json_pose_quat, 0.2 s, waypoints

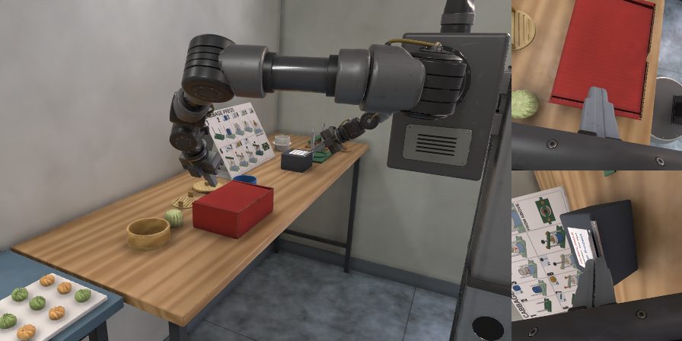R 572 -631 96, 82 0 -57, -57 0 -82, 0. L 625 96 159, 0 -57 -82, -100 0 0, 0. Base. Camera 8 998 549, 44 -84 -31, -88 -47 2
{"right": {"position": [0.572, -0.631, 0.096], "rotation": [0.326, -0.626, 0.627, -0.329], "gripper": 0.000}, "left": {"position": [0.625, 0.096, 0.159], "rotation": [0.212, 0.675, -0.675, 0.210], "gripper": 0.000}, "base": [0.000, 0.000, 0.000]}

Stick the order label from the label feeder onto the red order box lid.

{"right": {"position": [0.571, -0.631, 0.096], "rotation": [0.325, -0.627, 0.627, -0.328]}, "left": {"rotation": [0.213, 0.674, -0.675, 0.210]}}
